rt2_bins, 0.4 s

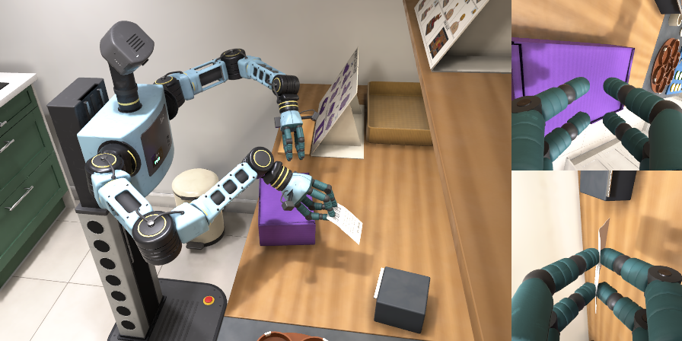R 640 -187 1055, 83 -4 -56, -56 1 -83, 0, tips 18 -4 131, 19 9 130, -19 6 131, -19 -7 131. L 519 79 1038, 21 -65 -73, 21 -70 68, 11, tips 18 13 131, 19 -14 131, -19 -14 131, -19 14 131. Base. Camera 673 -1121 1838, -19 80 -58, 98 19 -6

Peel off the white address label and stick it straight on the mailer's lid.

0 76 179 128 127 127 145 255 128 128 128 128 128 128 128 128 128 128 128 128 128 128 128 128 128 128 230 128 128 128 128 128 128 128 128 128 128 128 128 128 128 128
